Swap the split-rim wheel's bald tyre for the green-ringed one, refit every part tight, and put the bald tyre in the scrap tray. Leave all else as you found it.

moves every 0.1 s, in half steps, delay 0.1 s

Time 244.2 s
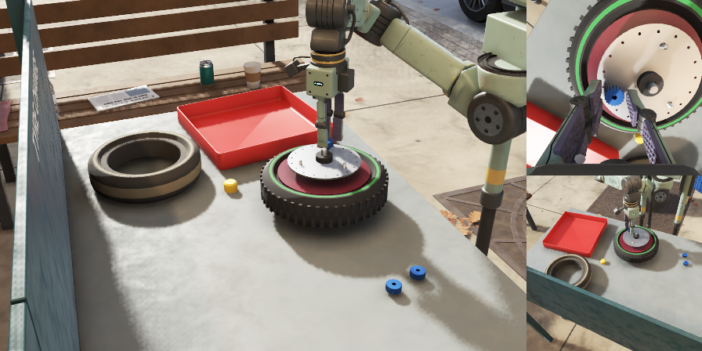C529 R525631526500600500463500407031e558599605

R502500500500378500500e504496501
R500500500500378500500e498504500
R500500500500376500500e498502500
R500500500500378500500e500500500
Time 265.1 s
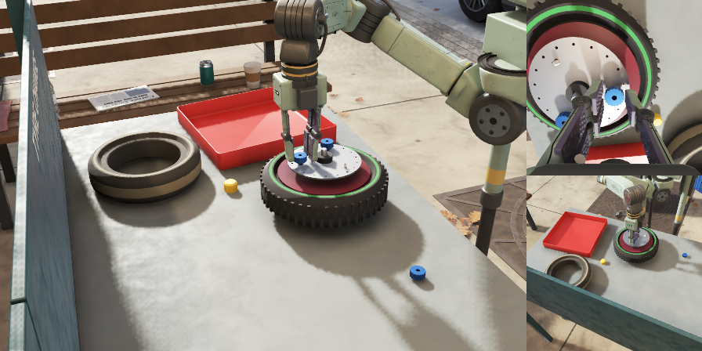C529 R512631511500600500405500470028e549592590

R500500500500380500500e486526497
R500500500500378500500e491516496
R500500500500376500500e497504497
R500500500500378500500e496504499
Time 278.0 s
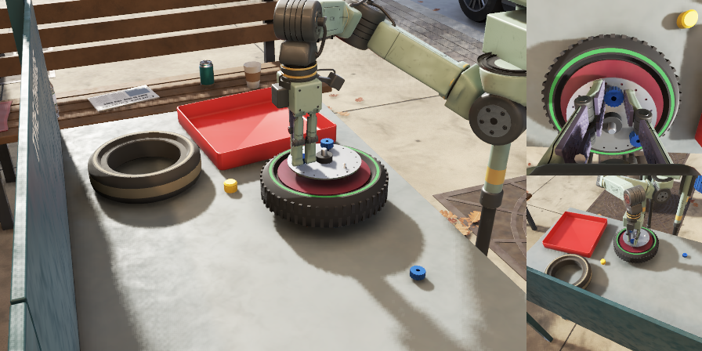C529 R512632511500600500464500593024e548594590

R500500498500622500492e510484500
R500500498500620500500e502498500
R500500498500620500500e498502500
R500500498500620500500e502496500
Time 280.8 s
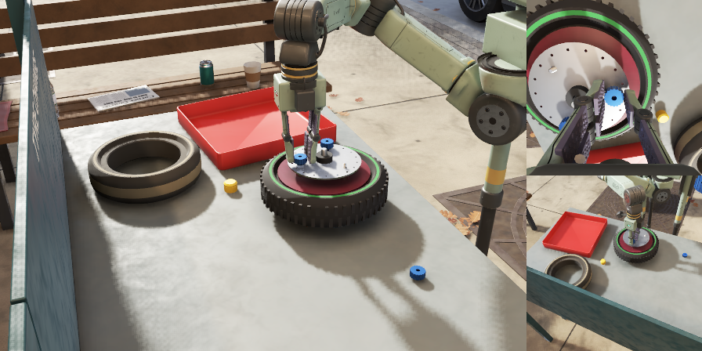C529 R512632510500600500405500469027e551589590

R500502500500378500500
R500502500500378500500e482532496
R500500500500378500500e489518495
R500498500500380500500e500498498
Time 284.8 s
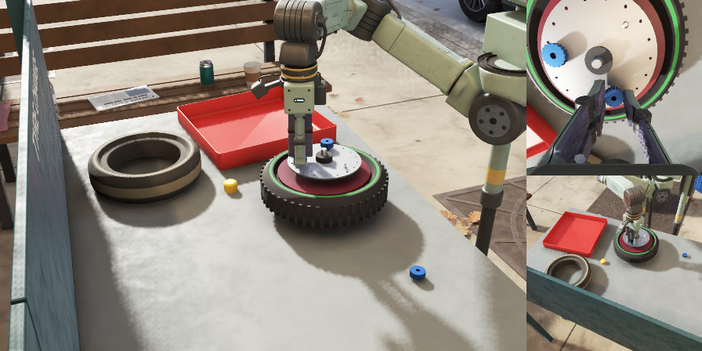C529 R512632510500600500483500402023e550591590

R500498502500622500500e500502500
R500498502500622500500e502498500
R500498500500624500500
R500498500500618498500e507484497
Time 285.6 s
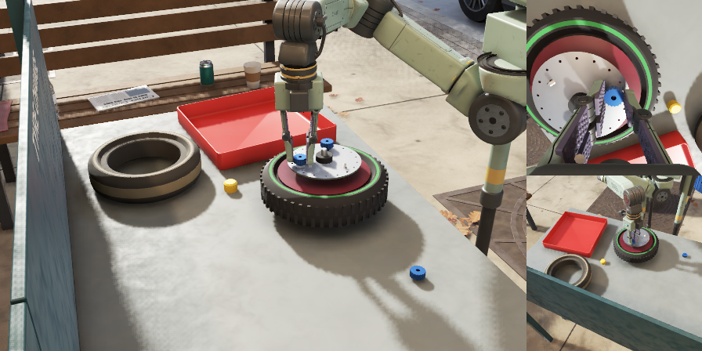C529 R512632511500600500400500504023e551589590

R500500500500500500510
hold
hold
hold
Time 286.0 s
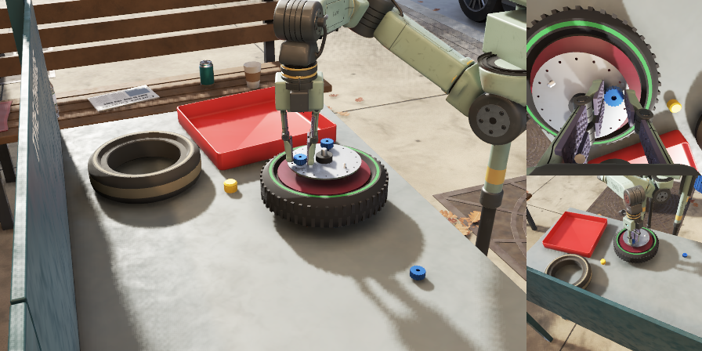C529 R512632510500600500400500504029e551589590

R500498500
R500484500
R503470497500496500500
R511462488500480500500
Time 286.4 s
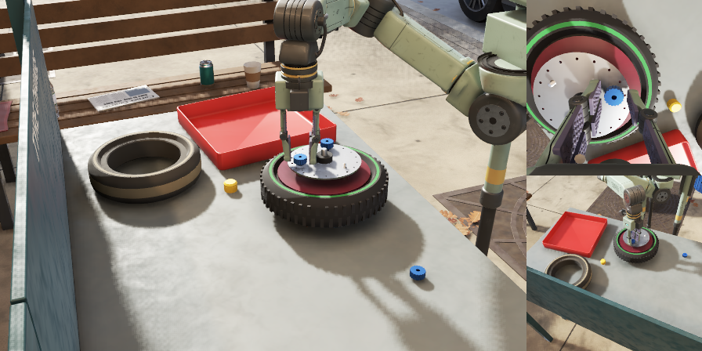C529 R512631510500600500400500505033e551588590

R522466474500460500500
R537478457500432500500e474512471
R549492442500410500500e463524465
R554500435500398500500e459528455
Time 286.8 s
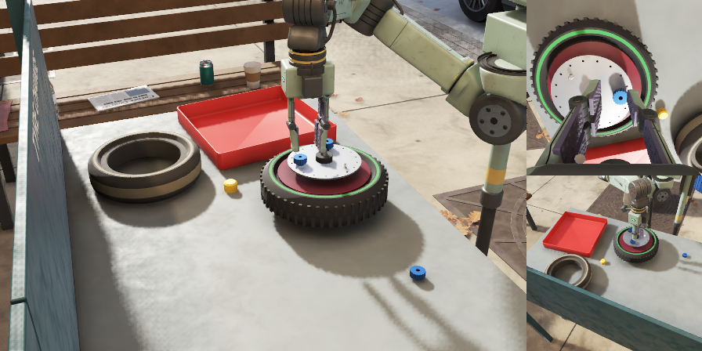C529 R516624505500600500403500476033e549587586

R555502433500396500500e459528449
R557500433500394500500e459528441
R557500433500394500500e462526435
R557500433500394500500e469518433
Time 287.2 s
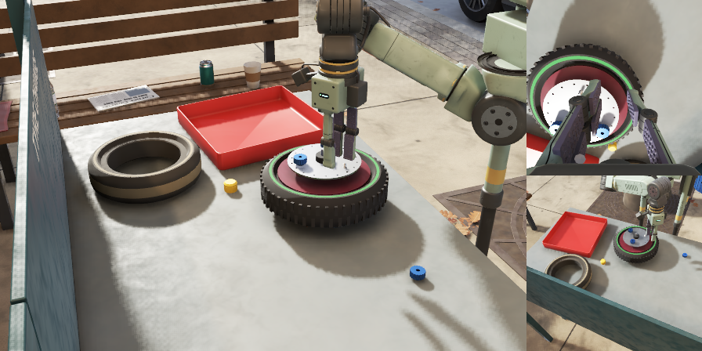C529 R528624491500600500448500414033e540593575

R557502433500394498500e482498436
R557512433500394498500e483502434
R557526431498392500500e482510436
R557556431498392500500e480524438
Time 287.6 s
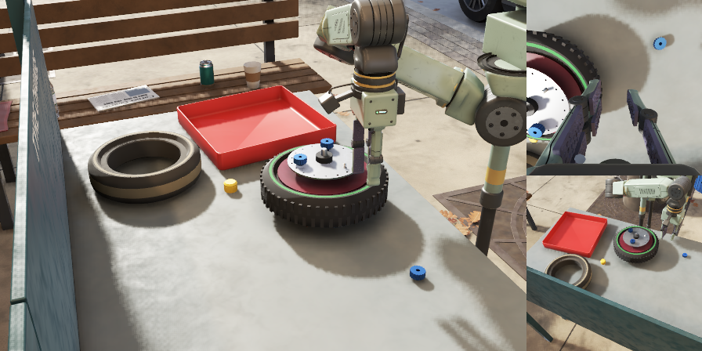C529 R539624478500600501515501401033e535595561

R554580435498394500500e476544435
R552592438500402500500e483536442
R546590445498414500500e489528450
R534568461498436500500
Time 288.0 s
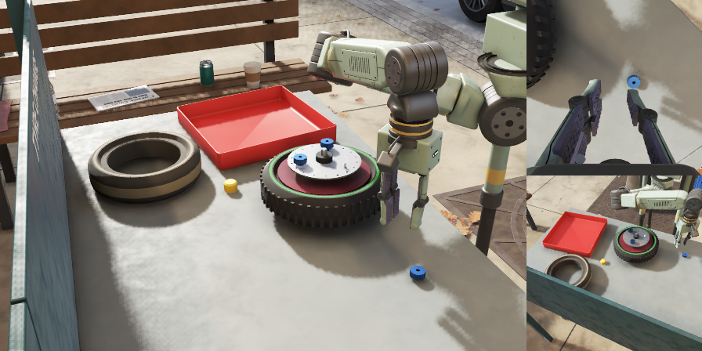C529 R552640462500600501585500448033e531602547

R520542478498462500500
R509520490498482500500
hold
R500500500
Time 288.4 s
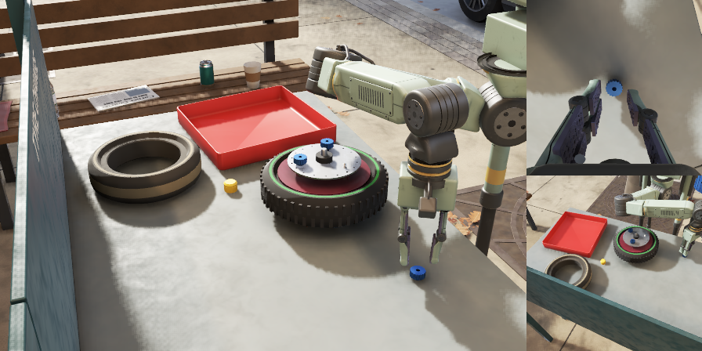C529 R557651456500600500598500479033e530606541

R500500500500500500500
R500502500
R500508500
R500518500
R500526500
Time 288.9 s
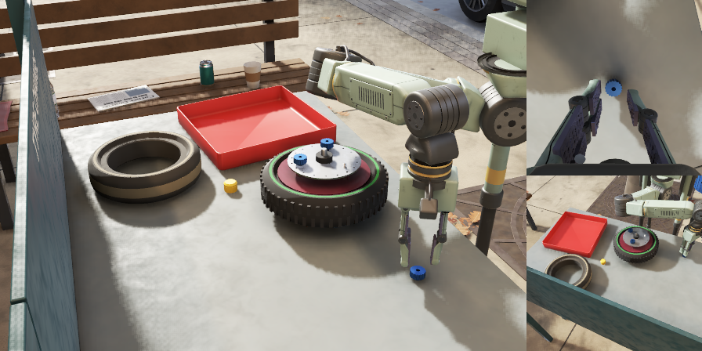C529 R558651456500600500598500479033e529607541

R498530500
R498524500
R500516500
hold
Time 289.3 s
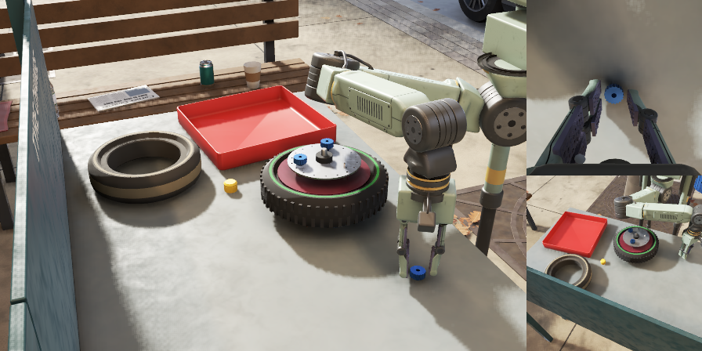C529 R557657456500600500598500479033e529609541

hold
hold
R500500500500500500467
hold
hold
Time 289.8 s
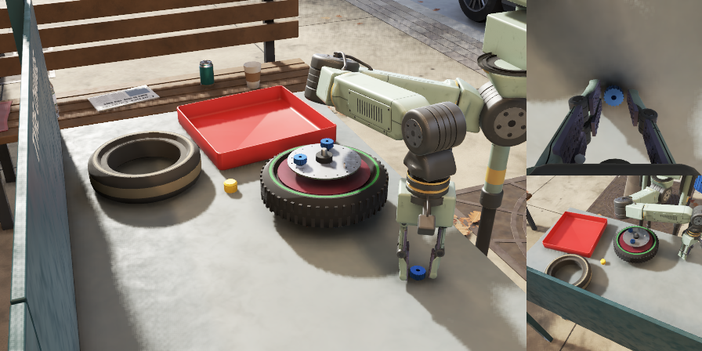C529 R558658456500600500598500479033e529609541

hold
hold
hold
hold
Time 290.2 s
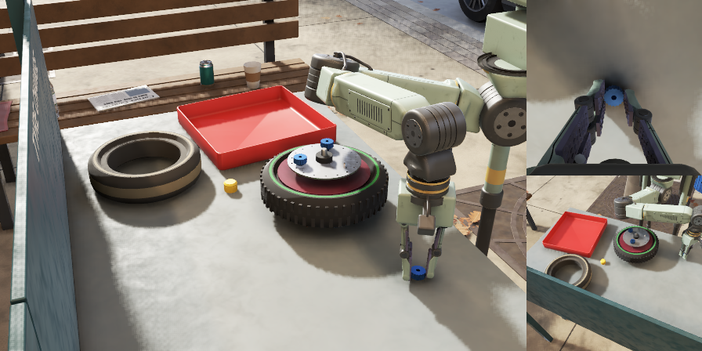C529 R558658456500600500598500479023e529609541

hold
R500492500
R500476502
R496450507500488500500
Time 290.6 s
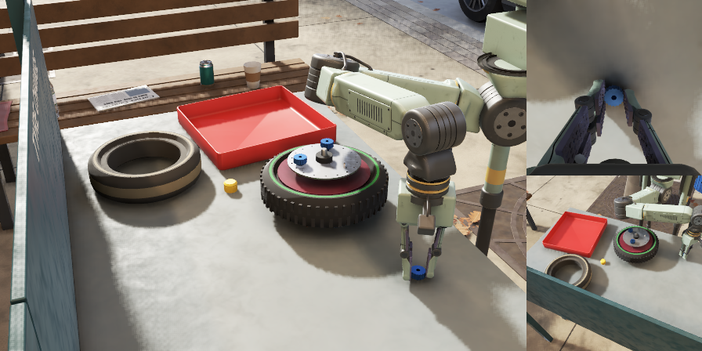C529 R558657456500600500598500479023e529609541

R492420519500468500500
R482402533500444500500e513454530
R474394547500416500500e515456541
R470408557502400500500e515464549
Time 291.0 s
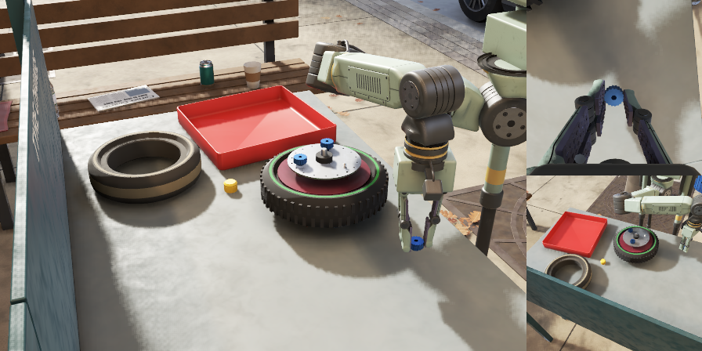C529 R556645459500600499600500495023e530603545

R469432562502390500500e516470555
R469460562502388500500e516476563
R469484562500390500500e513494565
R469498562500388500500e515500567
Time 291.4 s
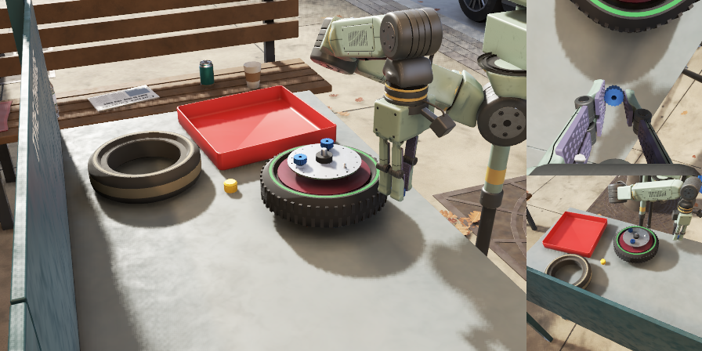C529 R549627473500600500570500571023e534597557

R467502562502390500500e517498566
R469500561502390500500e517502559
R469500562502388500500e519506560
R469500562500390500500e521506558
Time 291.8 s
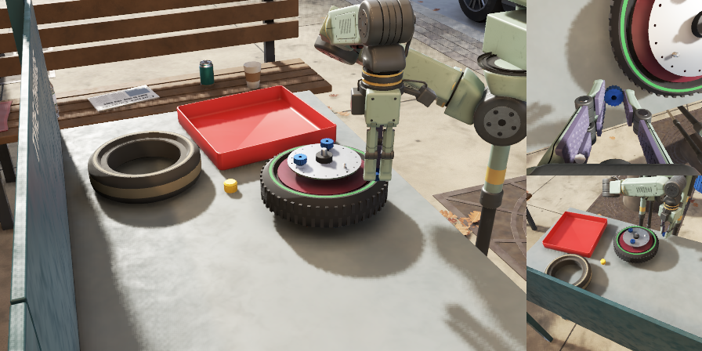C529 R542626486500600500495500600023e537597571

R467500562500388500500e523506559
R470500559500394500500e526502555
R473500555502400500500e520508546
R477502544502418500500e518504535
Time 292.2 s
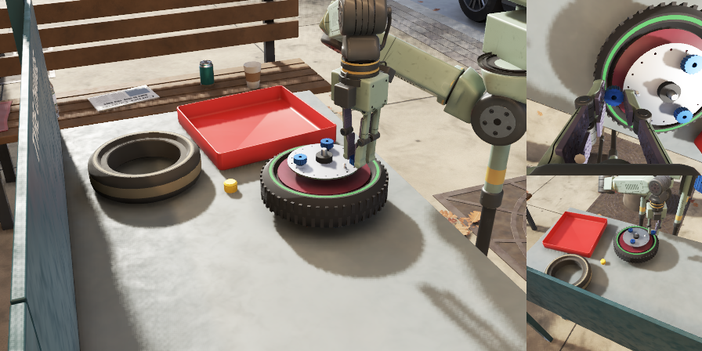C529 R536627499501600499426501567023e542599583

R485506529500444500500e514502526
R492506517500470500500
R496504507500488502500
hold
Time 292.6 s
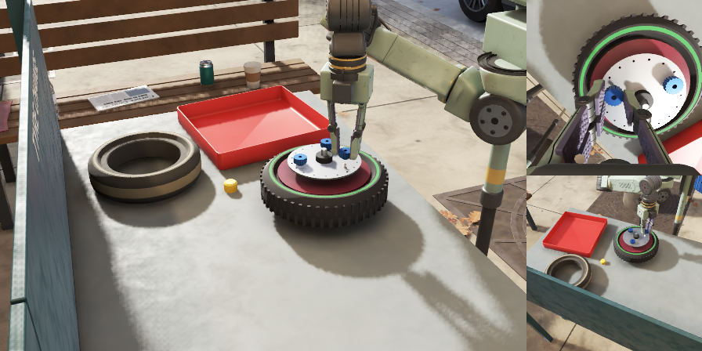C529 R532627506501600500404501529023e545600589

hold
hold
R500502498
R500506498
R500512500
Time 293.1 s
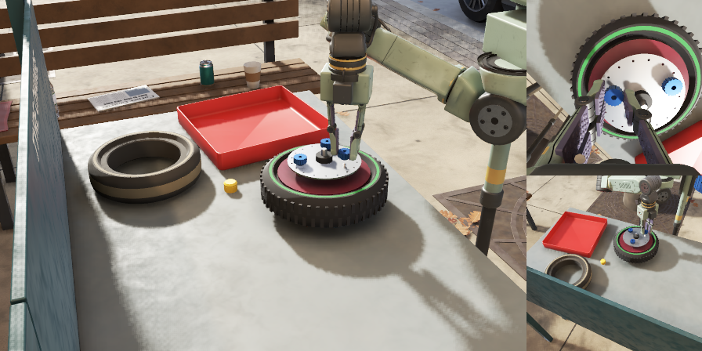C529 R532628506500600500404500528023e545600590

R500516500
R500516500
R500514500
hold
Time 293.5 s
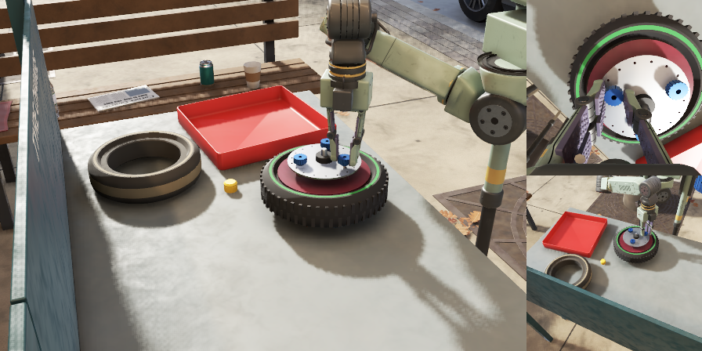C529 R532631506500600500404500528023e544602590

hold
R500504500500550498500
R500504500500600500500e532448512
R500504500500620500500
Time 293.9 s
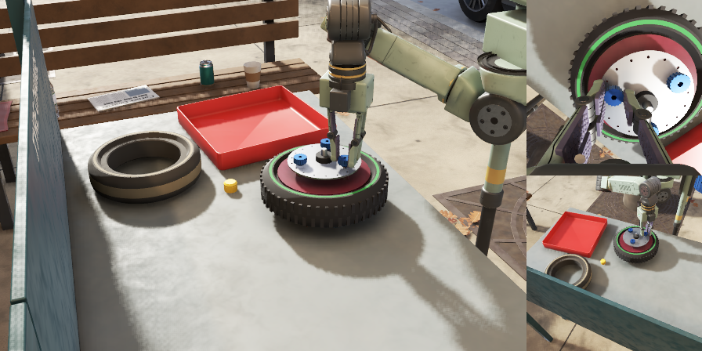C529 R532631506500600500413500549023e545601591

R500504500500624498500
R500504500500624498500e526460502
R500504500500622500500e506490499
R498504500500624500500e500500500
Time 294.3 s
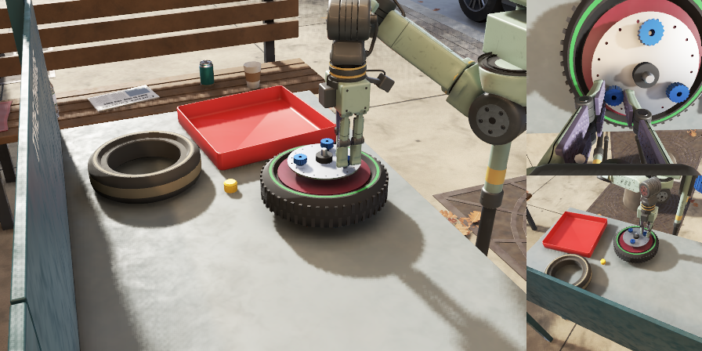C529 R532631506500600500483500599023e552589593

R498502500500624498500e499500498
R498502500500622500500e502498500
R498502500500624500500e500500500
R498502500502624500500e496504499
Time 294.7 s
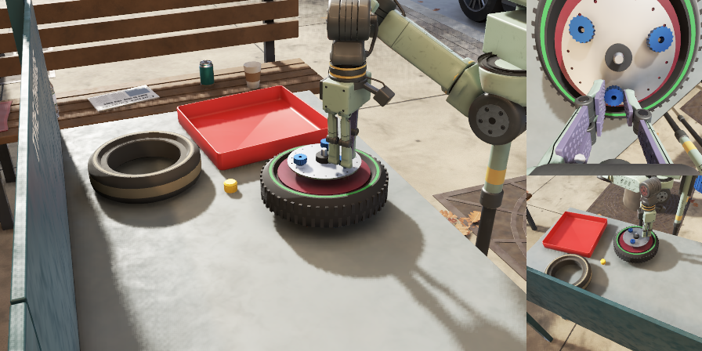C529 R532631506500600500566500575023e553589593

R498502501502624500500e500498500
R498502501500624500500e502498500
R500502502500624500500e500500500
R500502502500622498500e498502500
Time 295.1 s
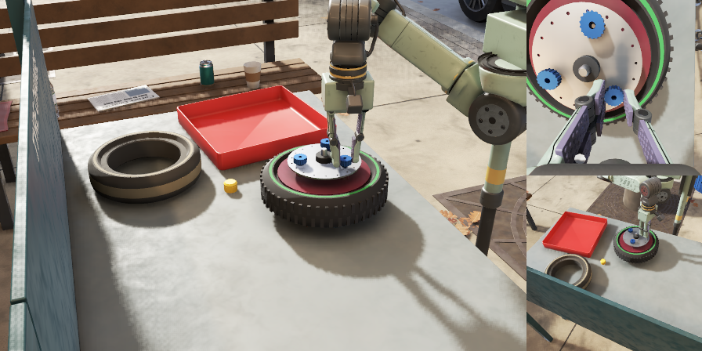C529 R532631506500600500600500505023e553589592

R500502502500624498500e498504500
R500500502500622500500e502496499
R500500502500622500500e504496501
R500500502500620498500e498502500
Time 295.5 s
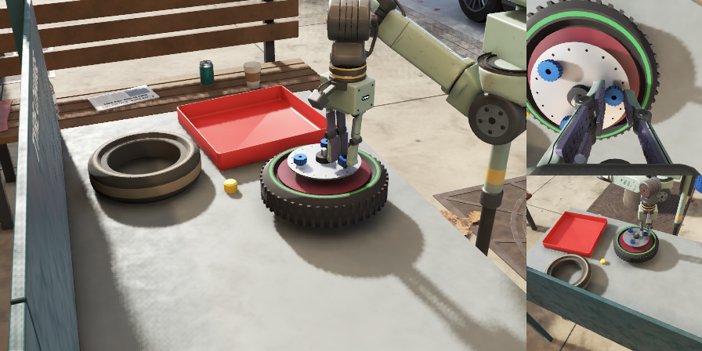C529 R532631506500600500557500418023e553589592

R500500502500620498500e498504500
R500500502500620500500e498502500
R500500502500622500500e504496501
R500500502500622500500e502496499
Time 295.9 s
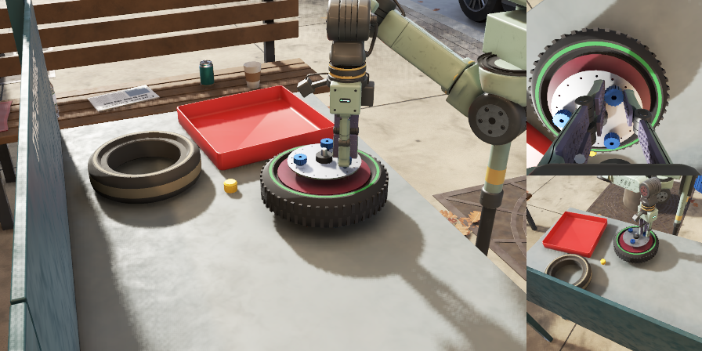C529 R532631506500600500472500404023e553589592

R500500502500622500500e498504500
R500500500500622498500e508486500
R500500500500614498500
R500500500500576500500
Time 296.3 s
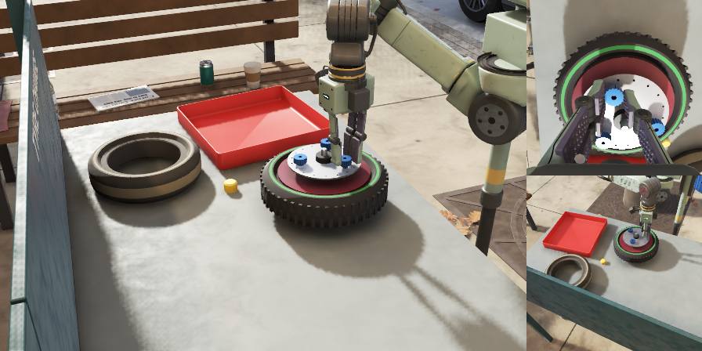C529 R532631506500600500408500461023e553588593

hold
hold
hold
R500500500502450500510e476532498
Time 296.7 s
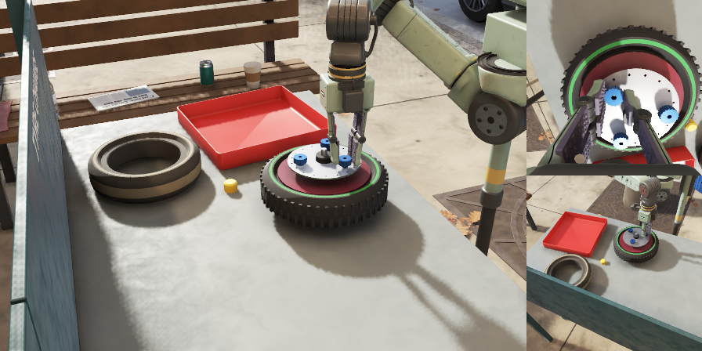C529 R532631506500600500402500482023e557583593

R500500500500400500508
R500500500500380498500
R502500500500380500500
R502500499500378500500e467550490
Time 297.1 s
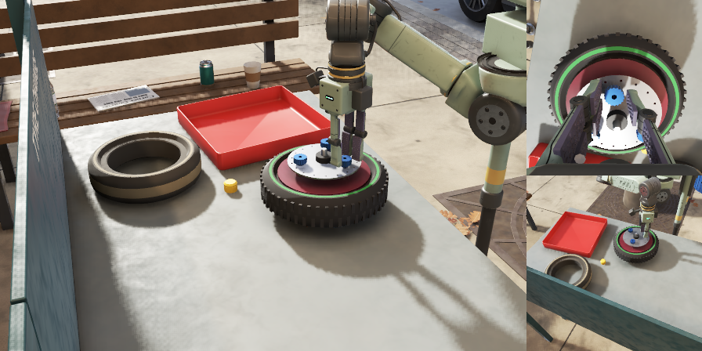C529 R532631506500600500435500424031e551592592

R500500500500378500500e485524494
R500500500500378500500e497504497
R500500500500378500500e502496500
R500500500500376500500e500498500
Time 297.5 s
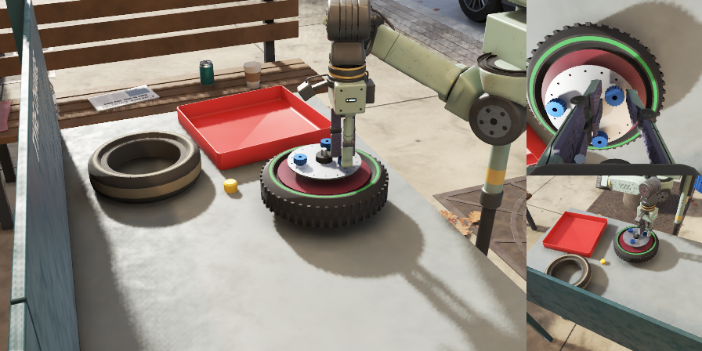C529 R532631506500600500518500402031e547598591

R500500500500376500500e496506499
R500500500500376500500e498502500
R500502500500380500500e505492503
R500500500500380500500e503494503
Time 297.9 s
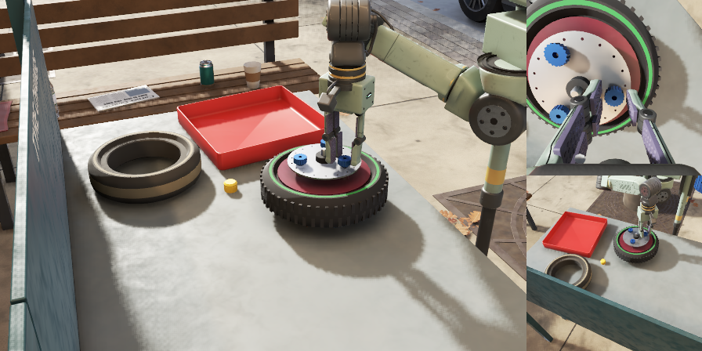C529 R532631506500600500589500454031e546599591

R500500500498378500500e498506500
R500500500498378500500e498504500
R500500500500380500500e500500500
R500500500500378500500e502494500
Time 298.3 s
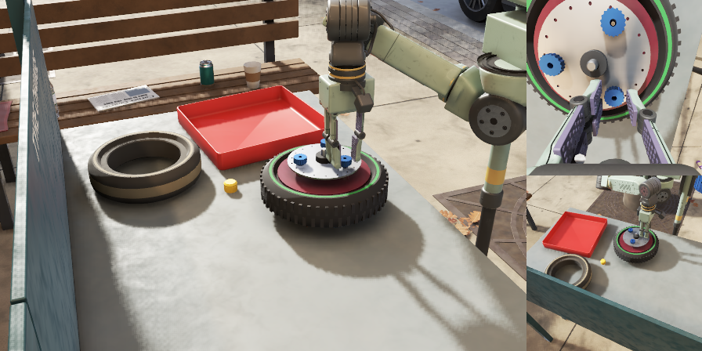C529 R532631506500600500591500541031e546599591

R500500500500380500500e500500500
R500500500500380500500e500500500
R500500500500378500500e501500502
R500500500500378500500e498504500
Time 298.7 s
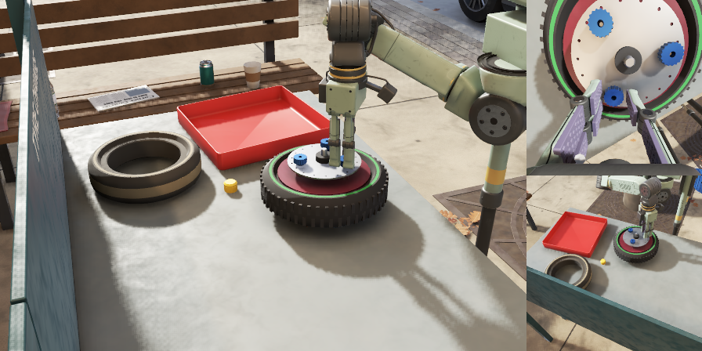C529 R532631506500600500526500597031e546598591

R500500500500378500500e496506499
R500500500500378500500e500500500
R500500500500396500486e498504500
R500500500500478500500
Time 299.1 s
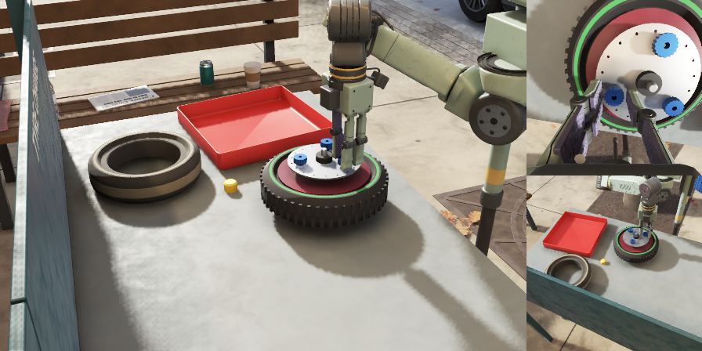C529 R532631506500600500441500581031e546599591

R498500500500568500500e525458508
R500500500500614500500
R500500500500622500500e531454507
R500500500500622500500e520472503
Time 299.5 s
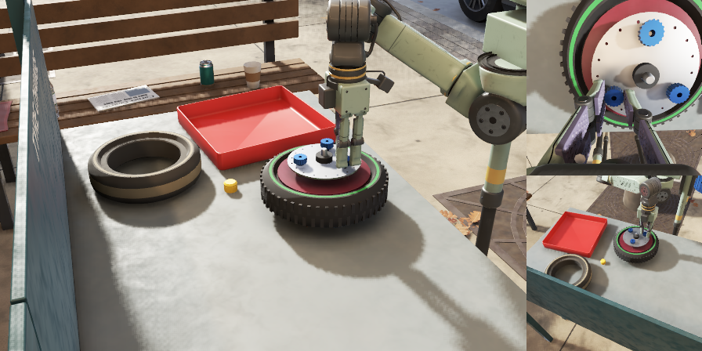C529 R532632506500600500484500599023e550592592

R500500500500620500492e508490502
R500500500500622500500e500502500
R500500500500624500500e498502500
R500500500500624500500e498502500
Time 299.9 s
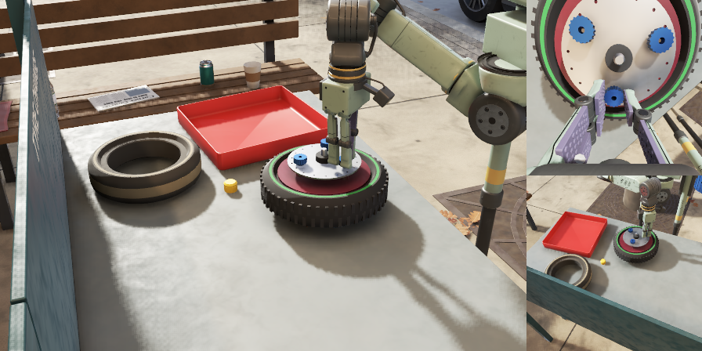C529 R532632506500600500567500574023e553589592

R500500500500620500500e498502500
R500500500500620500500e500500498
R500500500500622500500e500500498
R500500500500622500500e496504499
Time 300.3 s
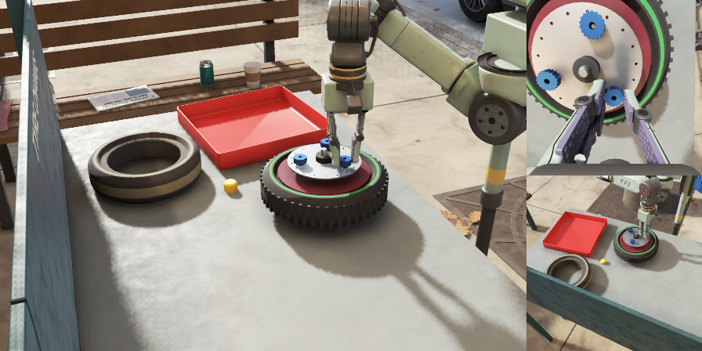C529 R532632506500600500600500494023e553589593

R500500500500622500500e500498498
R500500500500622498500e500496498
R500500500500622498500e500498498
R500500502500620500500e498502500
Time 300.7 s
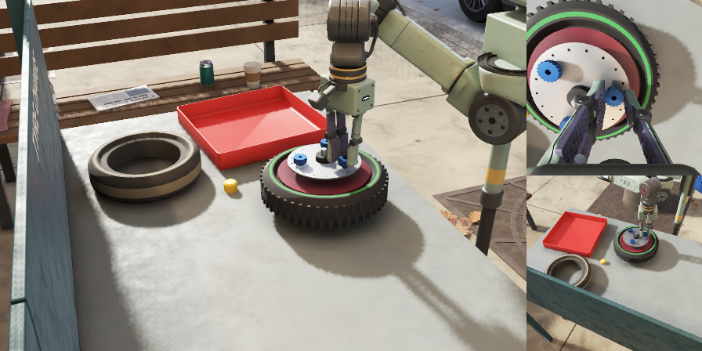C529 R532632506500600500558500418023e553589592

R500500502500624500500e496506499
R500500502500622500500e502498500
R500500500500620500500e504496501
R500500500500622500500e498502500
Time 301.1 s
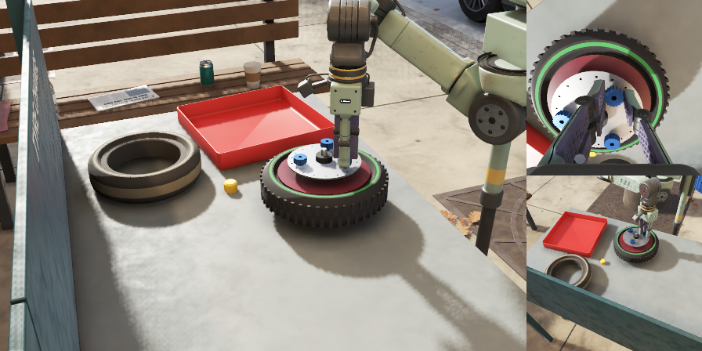C529 R532632506500600500473500404023e553589592

R500500502500624498500e498502500
R500500502500624498500e510486500
R500500502500612500500
R500500500502572500500
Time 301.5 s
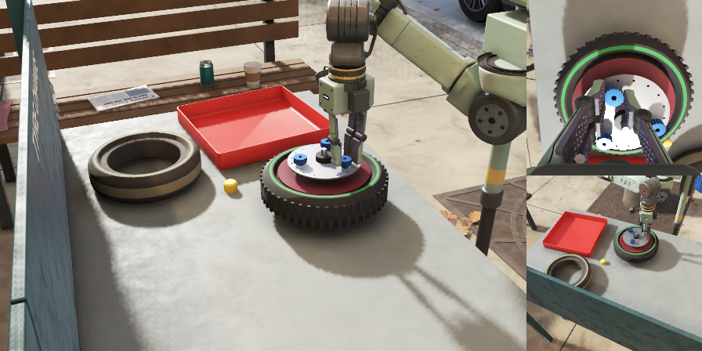C529 R532632506500600499408500462023e553588593

hold
hold
R500500500500500500500
R500500500500492500510e493510503
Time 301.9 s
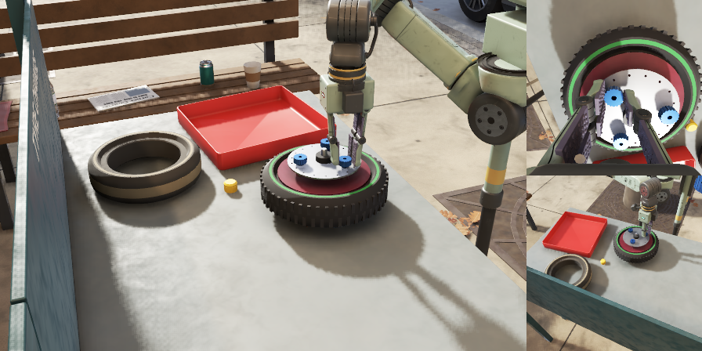C529 R532632506500600500402500482023e557583592

R500500500500450500508e477534503
R500498500500404500500
R500498500500382500500
R500500500500382500500e457564490
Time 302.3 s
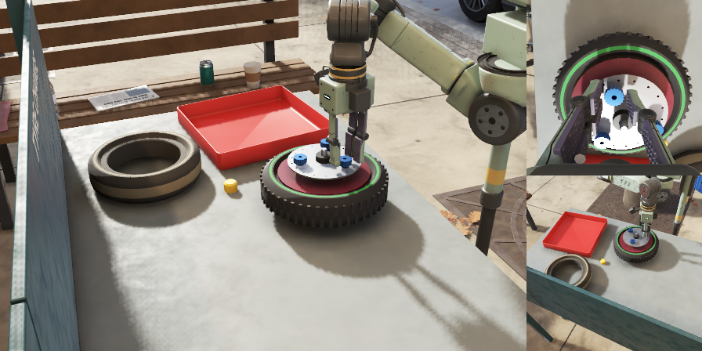C529 R532631506500600500420500440031e552589592

R500502500500380500500e473542494
R500502500500378500500e487520495
R500500500500376500500e495508497
R500500500500376500500e500498498
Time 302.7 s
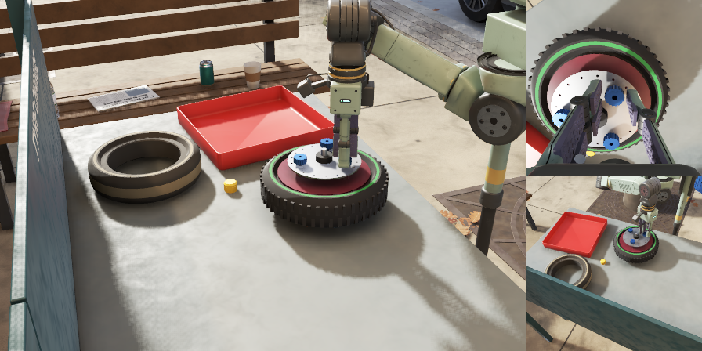C529 R532632506500600500485500401031e547598591

R500500500500380500500e506490501
R502500500500378500500e502496500
R500500500500378500500e496506499
R500500500500376500500e500502502
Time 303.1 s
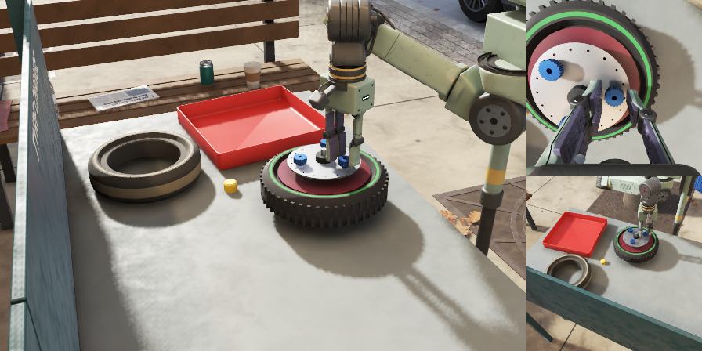C529 R532631506500600500576500435031e547598591

R500500500500380500500e500500500
R500500500500376500500e502498500
R500500500498380500500e500500500
R500500500500380500500e501498502
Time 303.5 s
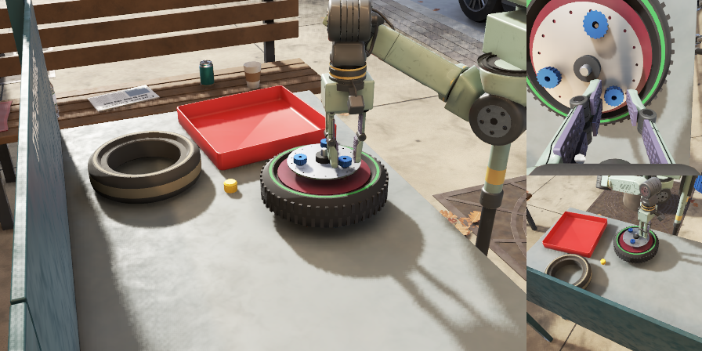C529 R532632506500600500600500509031e547598591

R500500500500378500500e500498500
R500500500500378500500e496508499
R500500500500380500500e498504500
R500500500500378500500e502498500
